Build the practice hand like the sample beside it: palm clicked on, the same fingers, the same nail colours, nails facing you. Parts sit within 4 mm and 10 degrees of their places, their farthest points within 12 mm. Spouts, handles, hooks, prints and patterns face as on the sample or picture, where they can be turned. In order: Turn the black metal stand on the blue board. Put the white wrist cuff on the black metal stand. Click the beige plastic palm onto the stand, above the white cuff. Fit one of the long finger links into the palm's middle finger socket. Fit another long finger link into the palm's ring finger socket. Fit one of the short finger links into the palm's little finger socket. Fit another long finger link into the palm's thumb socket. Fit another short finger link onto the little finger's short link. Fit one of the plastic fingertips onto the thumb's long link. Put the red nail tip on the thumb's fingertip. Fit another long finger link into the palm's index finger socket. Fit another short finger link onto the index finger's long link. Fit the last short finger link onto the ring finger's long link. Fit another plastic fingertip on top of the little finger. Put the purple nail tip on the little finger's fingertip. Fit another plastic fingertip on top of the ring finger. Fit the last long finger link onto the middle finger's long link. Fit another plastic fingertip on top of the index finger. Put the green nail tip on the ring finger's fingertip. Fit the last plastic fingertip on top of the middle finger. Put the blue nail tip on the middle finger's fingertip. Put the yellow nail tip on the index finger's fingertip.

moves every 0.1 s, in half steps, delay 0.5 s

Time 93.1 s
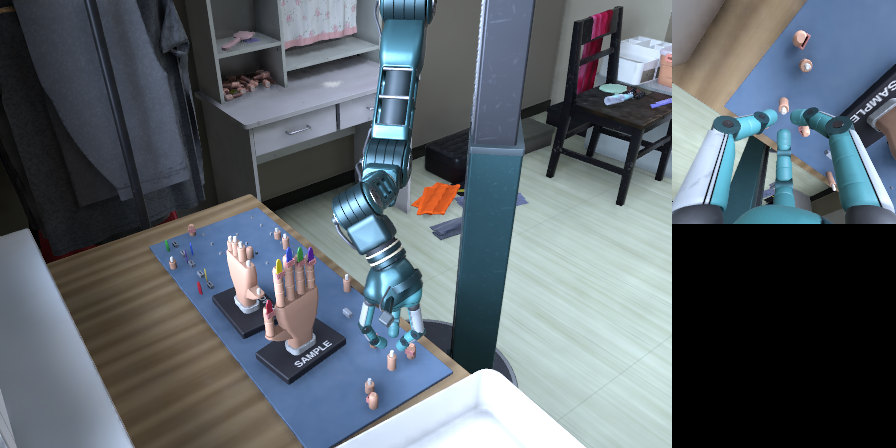C532 R518676437500600500425500566019t500482653i515509652m485509653e521631512

R500512500
hold
hold
hold
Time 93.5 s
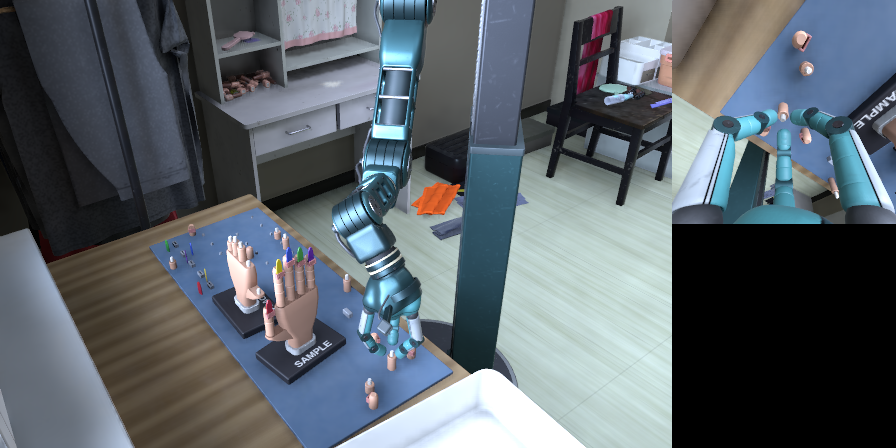C532 R518680437500600500425500566019t500482653i515509652m485509653e521631512

hold
hold
Rt500505500i497498501m505497500
hold
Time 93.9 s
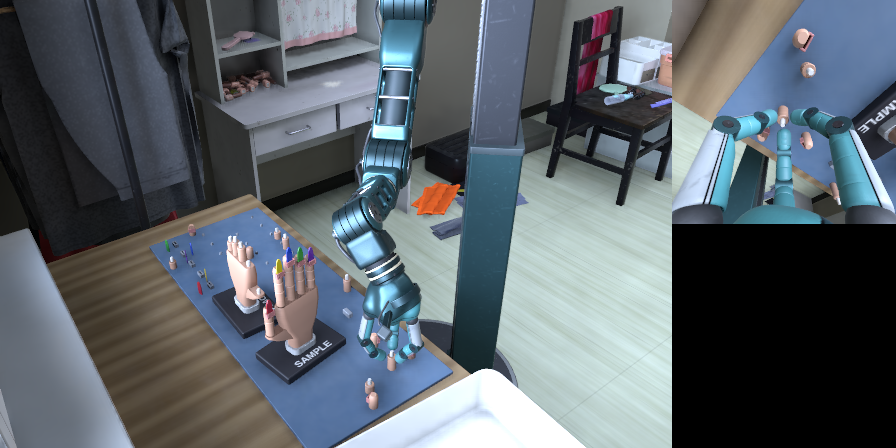C532 R518682437500600500425500566019t500482653i515509652m485509653e521632512

Rt500505500i496498500m505497500
Rt500505500i495497500m505497500
Rt500505500i495497500m505497500
Rt500501500i495497500m503498500
Ri494497499m501500499
Rt500505498i496498498m505497497
Rt500509496i493496495m510494494
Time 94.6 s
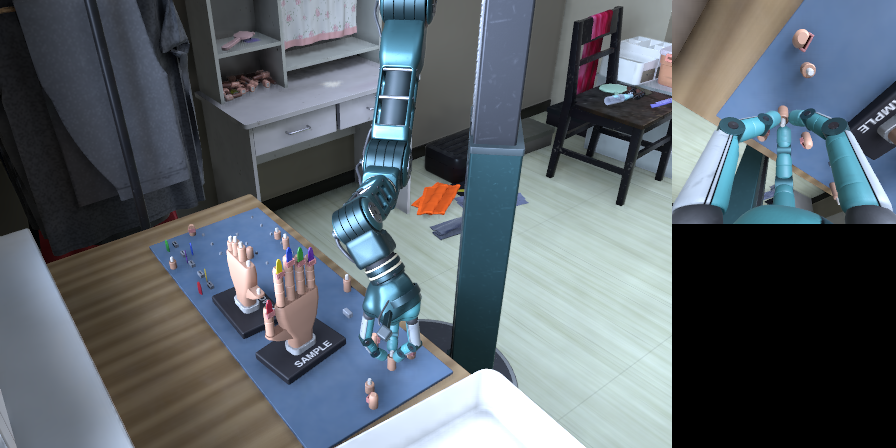C532 R518682437500600500425500566010t500487653i513507653m489506653e521632512

Rt500509496i492496495
hold
Rm510494495
hold
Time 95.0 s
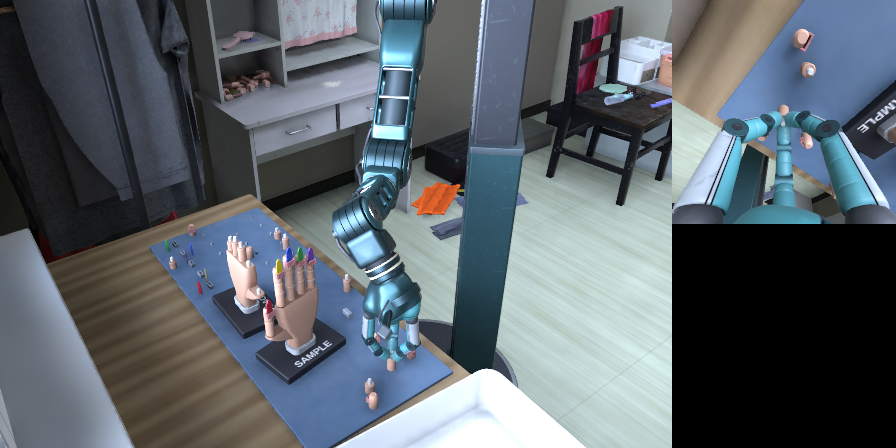C532 R518682437500600500425500566005t500488653i508505654m491505654e521632512

hold
R500482500
R499460504
R492446522500504500500
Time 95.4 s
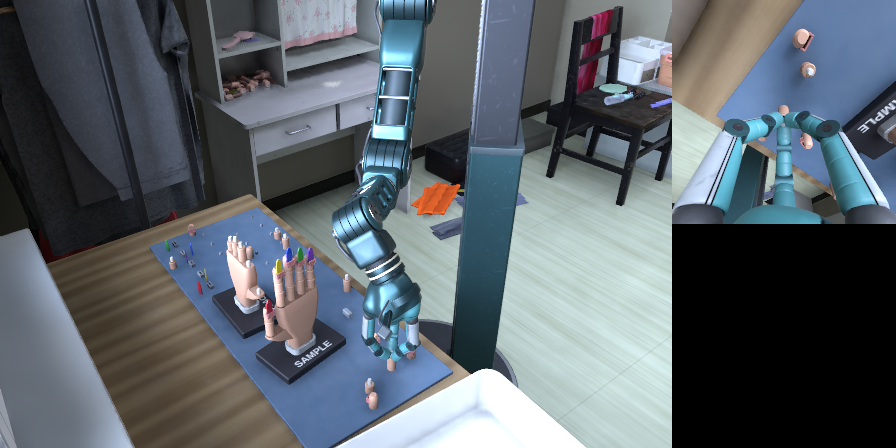C532 R518682437500600500425500566003t500490653i508505653m492505653e521632512

R485444546500506500500
R475448568500510498500t500508496i492495495m510494494
R470452584500512498500t500509495i491494494m511493493
R467458590502514500500t500510495i489494493m512492492
R465460591502514502500m512492492
